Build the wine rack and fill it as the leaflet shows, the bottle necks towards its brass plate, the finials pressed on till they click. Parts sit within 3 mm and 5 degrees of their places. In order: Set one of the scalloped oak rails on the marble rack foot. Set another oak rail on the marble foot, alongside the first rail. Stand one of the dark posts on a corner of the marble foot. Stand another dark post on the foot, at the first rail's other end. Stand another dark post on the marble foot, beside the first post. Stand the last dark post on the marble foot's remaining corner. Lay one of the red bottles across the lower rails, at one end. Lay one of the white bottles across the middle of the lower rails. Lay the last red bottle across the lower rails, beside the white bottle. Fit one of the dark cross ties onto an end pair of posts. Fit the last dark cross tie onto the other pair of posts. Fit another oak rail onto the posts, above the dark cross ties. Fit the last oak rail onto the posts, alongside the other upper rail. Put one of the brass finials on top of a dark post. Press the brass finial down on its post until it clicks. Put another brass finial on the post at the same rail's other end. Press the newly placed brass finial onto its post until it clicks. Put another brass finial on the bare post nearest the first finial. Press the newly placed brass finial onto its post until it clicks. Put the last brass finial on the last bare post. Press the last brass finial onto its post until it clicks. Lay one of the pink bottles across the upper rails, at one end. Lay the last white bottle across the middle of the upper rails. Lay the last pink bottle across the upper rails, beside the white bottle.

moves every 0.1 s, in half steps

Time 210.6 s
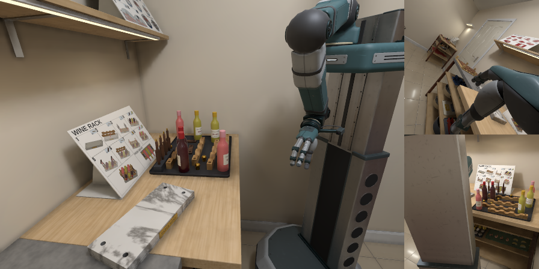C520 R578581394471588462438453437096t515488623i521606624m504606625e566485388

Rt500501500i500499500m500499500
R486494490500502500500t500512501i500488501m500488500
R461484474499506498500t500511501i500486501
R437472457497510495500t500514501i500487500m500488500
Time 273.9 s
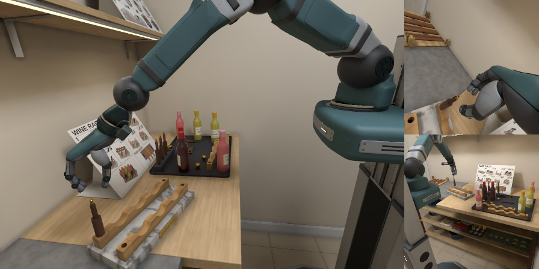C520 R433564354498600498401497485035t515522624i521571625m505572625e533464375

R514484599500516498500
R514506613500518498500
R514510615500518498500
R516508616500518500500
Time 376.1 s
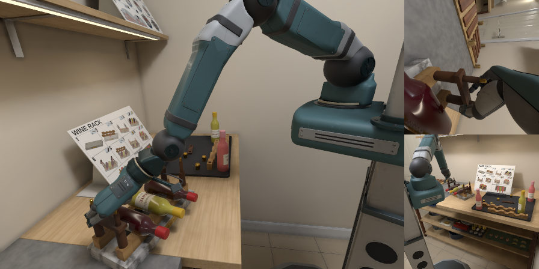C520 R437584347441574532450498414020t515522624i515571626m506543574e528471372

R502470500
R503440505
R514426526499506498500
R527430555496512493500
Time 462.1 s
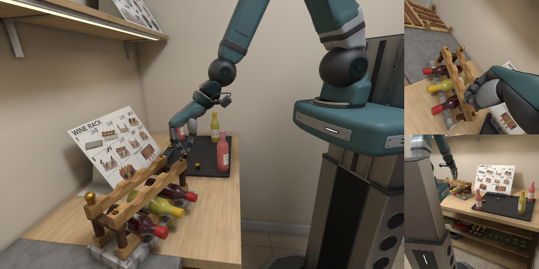C520 R486558383500600500401500490000t515543624i521553625m505550625e561431394

hold
R500500500
hold
hold
Rt500502499
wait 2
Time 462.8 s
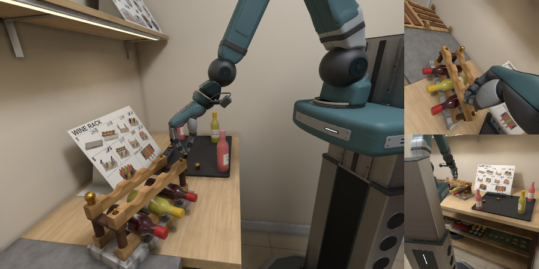C520 R486558384500600500400500490000t515543624i521553625m505549625e561431394

R497510528500508500500t500501499i500499500m500501500
R493522560500514500500t500493500i500506501m499508501
R489530584500520500500t500483501i500515501m499516501
R489534598500524500500t500479500i500519500m500519500
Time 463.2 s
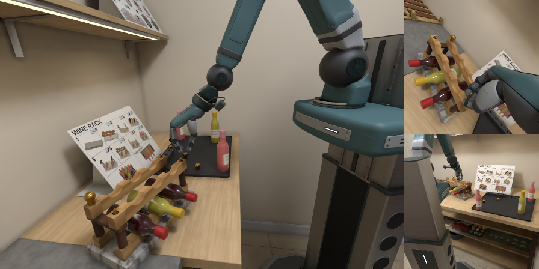C520 R484563396500600500400500501014t515533625i521563626m504560626e557433398

R489536607500526500500t500484500i500514499m500516499
R489538609500526500500m500509500
R488538611502524500500i500502500
R488538611502524500500
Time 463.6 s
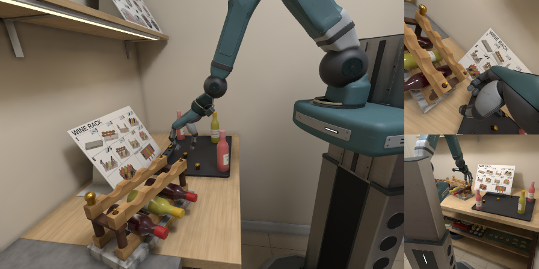C520 R482571418500600500402500520037t515521624i521573625m504572625e549438407

R488536611502524500500
R488536611502524500500
R490536611502522500500
R490536611502522500500
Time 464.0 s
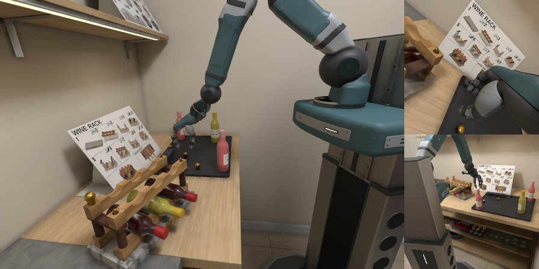C520 R479579439500600500407500536037t515520624i521573626m504573625e543446418

R490538611502522500500
R489538609502520500500
R489536609502518500500
R490536609502518500500
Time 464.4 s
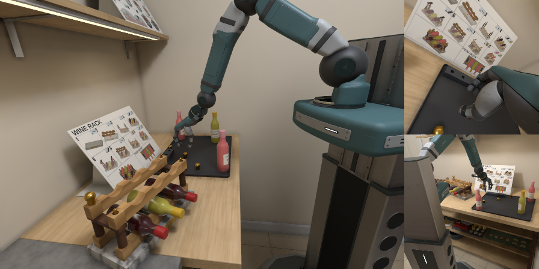C520 R477587461500600500412501548037t515520624i521573626m504573625e540455430

R491536607502518500500
R491534601500516500500
R493528583502512500500
R495520561501508502500
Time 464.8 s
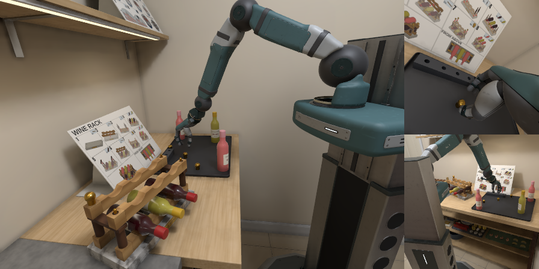C520 R475594480501600500418501557037t515520624i521573626m504573625e538465440

R498508532
R501502513500502500500
hold
hold
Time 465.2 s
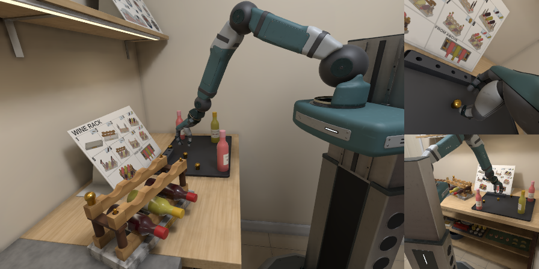C520 R475594483500600500419501558037t515520624i521573626m504573625e538467442

R501518502
R501538502
R500552502
R500552502
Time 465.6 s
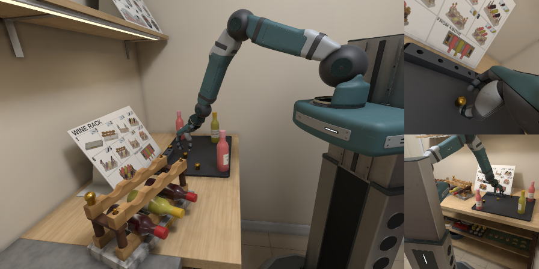C520 R475603483501600500419501558037t515520624i521573626m504573625e536472444

R500544500
R500530498
R500516498
hold
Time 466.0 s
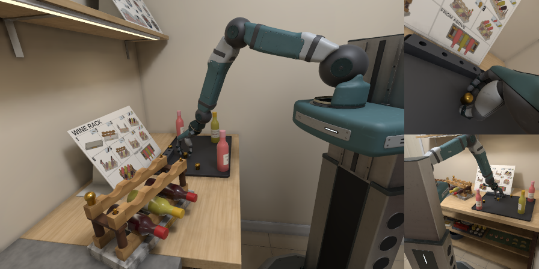C520 R475608483500600500419501558037t515520624i521573626m504573625e534477445

hold
hold
Rt500512500i500488500m500488500
Rt500504500i500497500m500498500
Rt500510498i500493498m500497498
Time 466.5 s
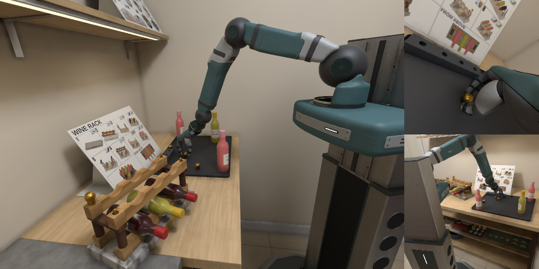C520 R475608483500600500419500558025t515527624i521567626m504567626e534477445

Rt500504500i500494499m500495499
Rt500502500i500496500m500495500
Rt500496501i500503501
Rt500501500i500499500m500501500
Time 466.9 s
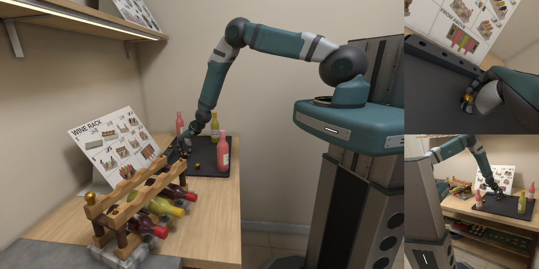C520 R475608483500600500419500558022t515528624i521566626m504563625e534477445

Rt501509498i500494498m500499499
Rt501516496i499489497m500496499
hold
Ri499490497
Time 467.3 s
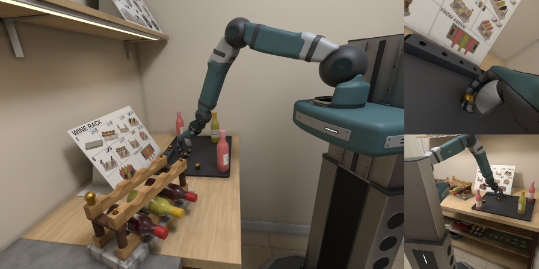C520 R475608483500600500419500558017t515531624i521564625m504562625e534477445

Rt501511497i500491498
hold
hold
R500468500t502511497
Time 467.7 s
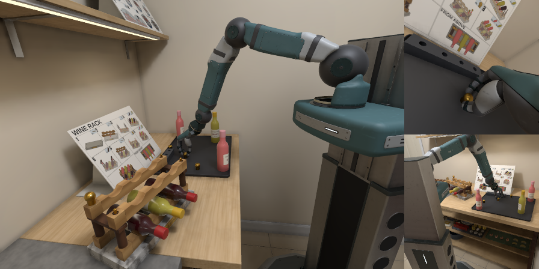C520 R475608483501600500419501558017t515531624i522563626m504562625e534477445

R500436494
R495416470502494500500t502512497i499491497
R490418442500488500500t502511497
R484430417500484500500t502512496
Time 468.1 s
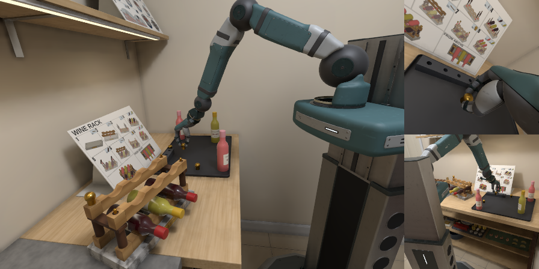C520 R474591475500600501416500554017t515531624i521563625m504562625e538464439

R482444402500482498500t502514496i499490497m501496498
R482450394500478498500t502516495i499489496
R480452392500478498500i499488496
R480452392500478500500m500496498
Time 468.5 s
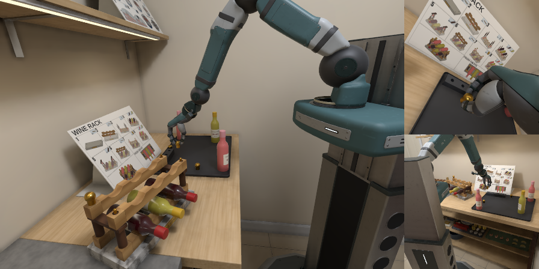C520 R470580454500600501408500540016t515531624i521563625m504562625e539454427

R478452391500478500500
R478450391500478498500
R480452392500476498500
R481452390500476498500
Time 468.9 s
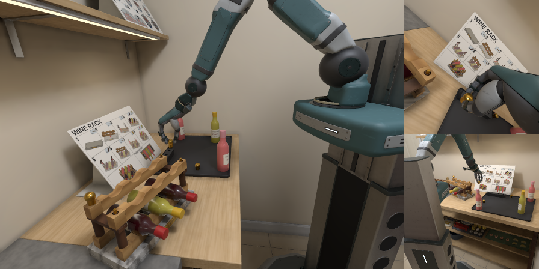C520 R466570432501600502403500524016t515531624i521563625m504562624e542446415

R481452390500478500500
R480452392500478500500
R483462398500478500500
R487494431500486500500
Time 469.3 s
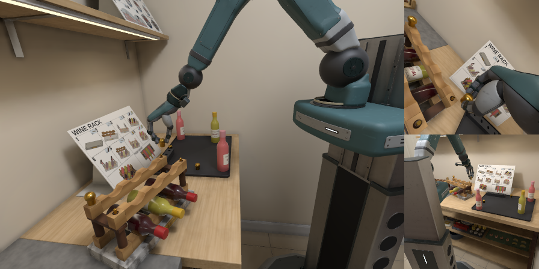C520 R462561412500600503400500509016t515531624i521563625m504562624e546440405

R493524463498494500500
R495526486t502514496i500490497m500497499
Rt501511497i500492497m500498499
R501500496
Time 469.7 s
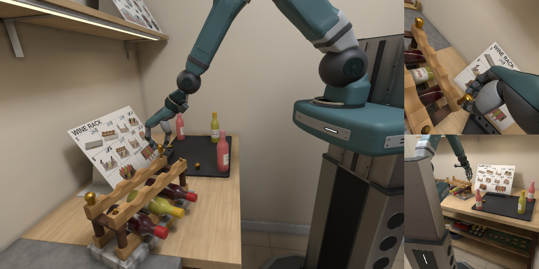C520 R462565409500600502400500508017t515531624i522563625m504562624e544442404

hold
hold
hold
R500508502498502500500
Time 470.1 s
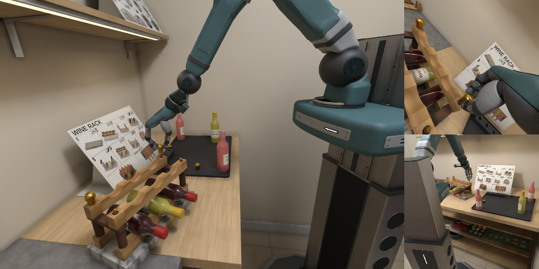C520 R462566409500600502400500508017t515531624i522563625m504562624e544442404

R499518504496506499500
R497520503
R498518501
hold
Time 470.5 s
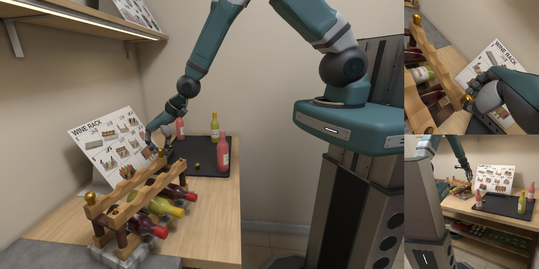C520 R461569409501600500401501510017t515531624i522563625m504562624e541445404

hold
hold
Rt501509497i499493498
Rt501504499i500497499m500499499
Rt500499500i500501500m500501500
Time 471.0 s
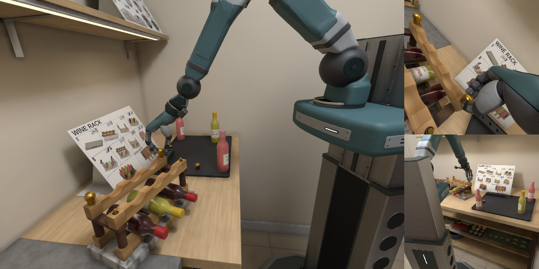C520 R461569409501600500401501510018t515530624i522564625m504562624e541445404

Rt500497500i500503500m500503500
Rt500496500i500504500m500505500
hold
hold
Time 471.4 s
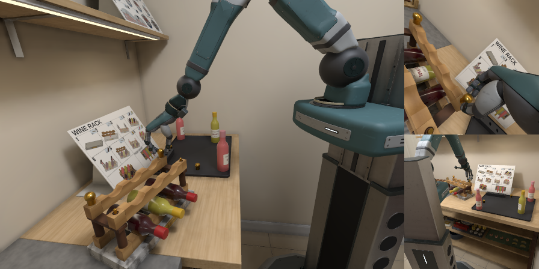C520 R461569409501600500401501510026t515526624i522568625m504567624e541445404

Rt500498500i500501500m500502501
hold
Ri500501500
Rm501501500
R502492500
R502482500
R500476498
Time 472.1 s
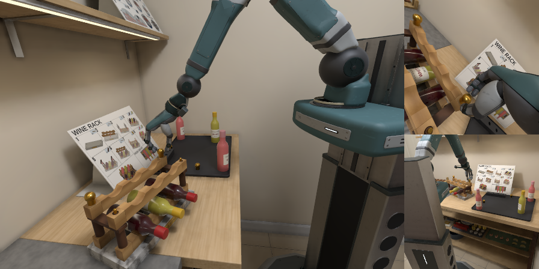C520 R462568409501600500401501510029t515525624i522569625m504569625e542444404

R501476496500500502500
R500486498
R500494500
R500498500
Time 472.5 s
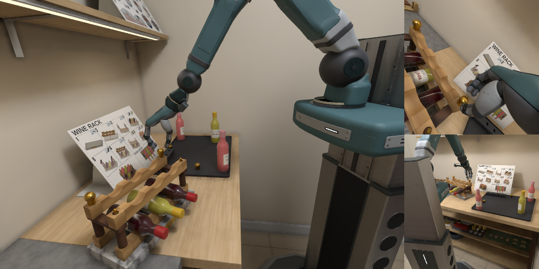C520 R462565409500600500401500510029t515525624i522569625m504569625e544442404

hold
hold
hold
Rt500504500i499496500m500496500
hold
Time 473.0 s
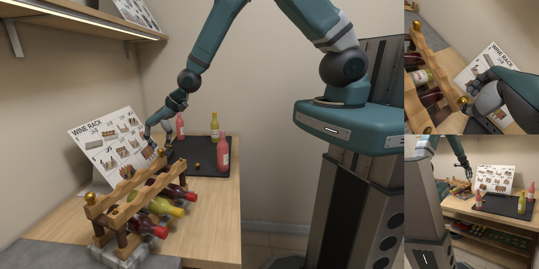C520 R462565409500600500401500510026t515527624i521567625m505567625e544442404

Ri500496500m500496500
Rt500503500i500496500m500496500
Rt500503500i500496500m500496500
Ri500496500m500496500
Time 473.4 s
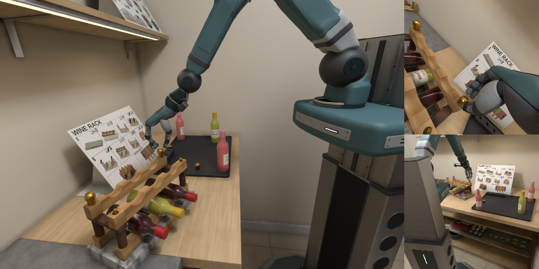C520 R462565409500600500401500510017t515530624i521562625m505562625e544442404

Rt500503500i500496500m500496500
Rt500503500i500496500m500496500
Rt500503500i500496500m500495500
Rt500503500i500495500m500495500
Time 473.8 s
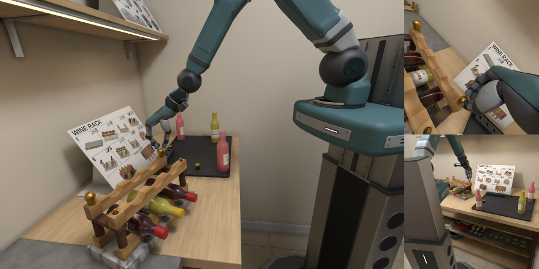C520 R462565409500600500401500510008t515534624i521557625m505557625e544442404

Rt500503500i500495500m500495500
Rt500503500i500495500m500495500
Rt500503500i500495500m500496500
Rt500504500
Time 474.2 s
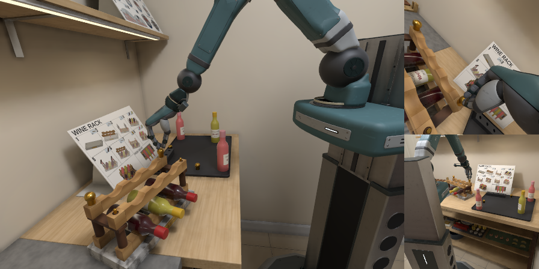C520 R462565409500600500401500510000t515537624i521552626m505551625e544442404

hold
Rt500504499i500496498m500498499
Rt501512496i499491496m500495498
Rt502521491i498485493m500493496
R500502500t502517493i498488495m500495497
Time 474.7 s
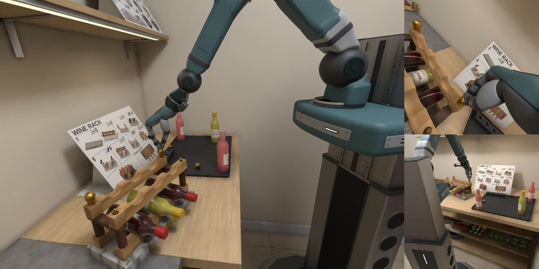C520 R462565409500600500401500510000t515542623i522549625m504548624e544442404

R500510500t501508497i498494497m500499499
R500516500t501498500i499500500m500502501
R500518500
R502526500t501500500i501500500m500501501
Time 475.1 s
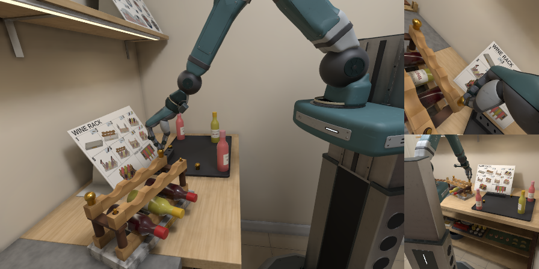C520 R462566409499600500401499510000t514539623i521548624m504549624e543443404

R502532500
R504534501t501502499
R506534500t501505499i500502501m500501501
R506534500t503515494i499496498m500498499
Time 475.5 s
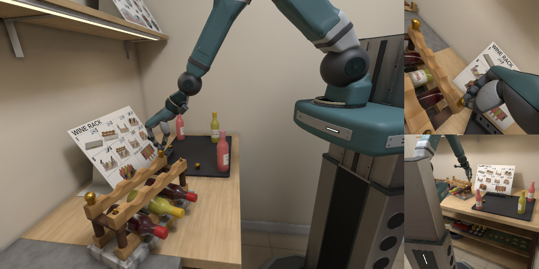C520 R461566409498600500401498510000t513537624i521545623m504547623e542443404

Rt504524490i499491495m500496498
Rt504524490i499490495m500495498
R506526501t505520493i500492497m500497499
R506506501t505517495i501493498m501498500
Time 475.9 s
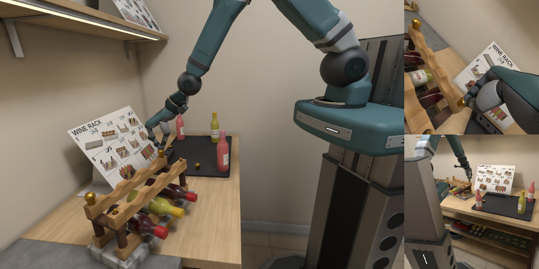C520 R461566409499600500401499510000t512539623i520545623m504546623e543443404

R508484500t504514496i501495499m501499500
R513462497t504512496i499497498m501499499
R519452497t504513496i499494497
R529470499t504514495i499494497
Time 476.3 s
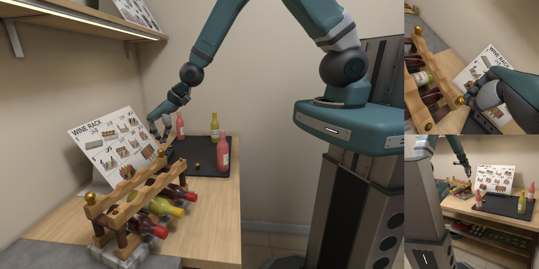C520 R465559408500600500401500510000t513540624i520548624m505548624e548439403

R527490499t504515495i500492497m500497499
R516500500t504516494i500491496m500496498
Rt504516494
R500500500
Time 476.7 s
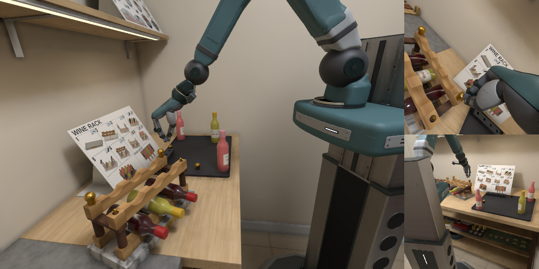C520 R468558408500600500401500510000t513542623i522547624m504548624e551437403

Rt502507498i499498499m500499500
Rt501500499i499502500m500501500
hold
Rt501501499
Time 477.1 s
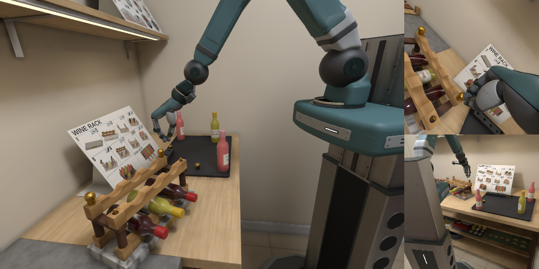C520 R468559408500600500401500510000t514540623i522549625m504549624e551437403

R500502500
hold
Ri500499500
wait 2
B501500506
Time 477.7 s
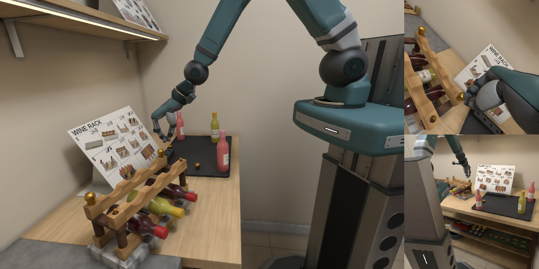C520 R468559408500600500401500510000t514540623i522549625m504550624e551437403

B504500520
R500500498t501503500 B507500537
R499500496t502503500i499498500 B509500551
B511501562
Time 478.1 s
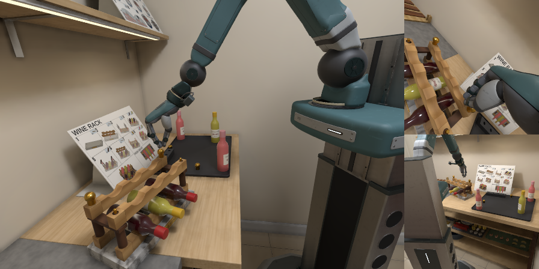C520 R465559394500600500400500501000t514540624i522550625m504550624e548437397

B513501569
R500500498 B513501571
B513501569
B511501564
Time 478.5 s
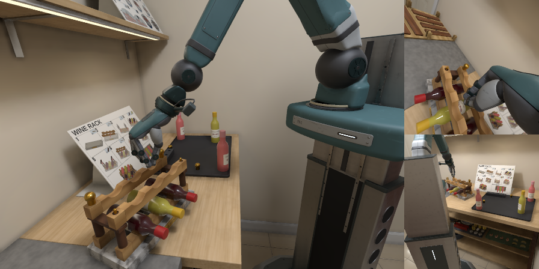C520 R464559362500600500402500480000t514540624i521549625m504550624e545437382

B510501553
R500500502 B507500539
B505500523
R500500502i500499499
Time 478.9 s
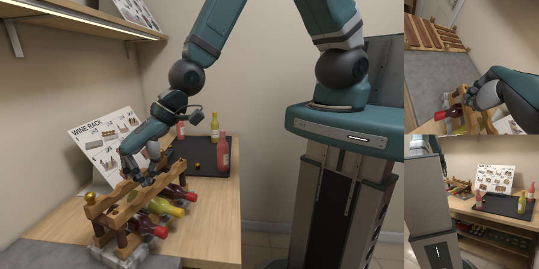C520 R467559344500600500405500469000t514540624i521549625m504550624e545437373

R500500502
R500500502
Rt501503499
Rt501503499
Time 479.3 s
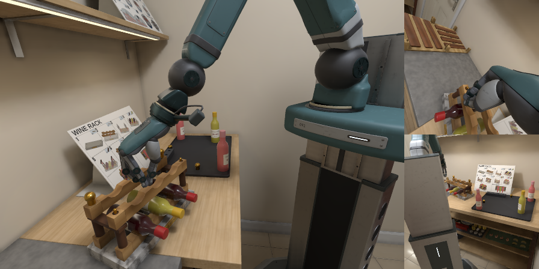C520 R467559344500600500405500469000t513539624i521547624m504550624e545437373

Ri501501500
Ri501502500
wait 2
R503504530502502500500t501501499i501504501m500501501
R507508562505504503500t501494500i502512503m500508502
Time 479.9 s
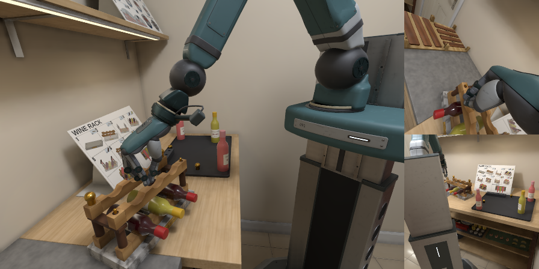C520 R467559348499600501405500470000t513539624i522548625m504550625e545437374

R512510588507506506500t501485500i501520503m500515501
R513512601509508504500t501482500i501523502m500519500
R513512609511508505500i500518499m500515499
R513512611511508505500i499510498m500510500
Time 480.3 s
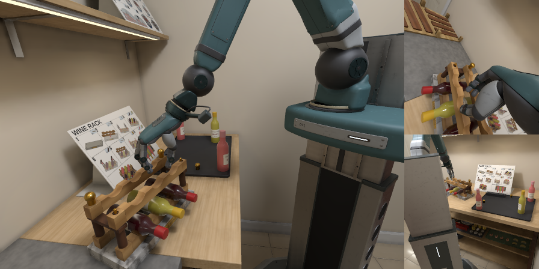C520 R470562368496600508403498475034t514521624i523571627m504570625e546435381

R517514612512510503500m500504500
R517514612512512503500
R517514612512512503500t501500501i499500500
R519514612512512503500
